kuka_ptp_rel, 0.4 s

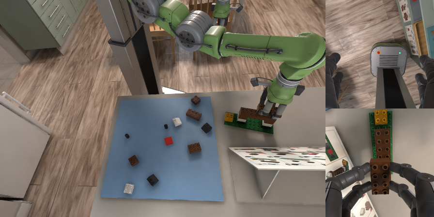R joints 10 46 10 47 134 128 29, 656 -300 993, -1 0 -100, -9 100 0, 25, tips 19 -20 145, 18 21 145, -18 21 145, -18 -20 145. L joints -15 -48 82 76 125 142 -130, 370 118 987, 0 0 -100, 0 -100 0, 126, tips 18 74 147, 18 -74 147, -18 -74 147, -18 74 147. Torso joints 816. Base. Camera 526 -744 1565, -33 46 -83, 90 42 -13

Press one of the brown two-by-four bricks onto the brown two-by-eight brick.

R: PTP_REL {A1 -1.32, A2 3.16, A3 -2.62, A4 -2.94, A5 2.44, A6 -3.96, A7 1.98}
R: GRIP(10.0)
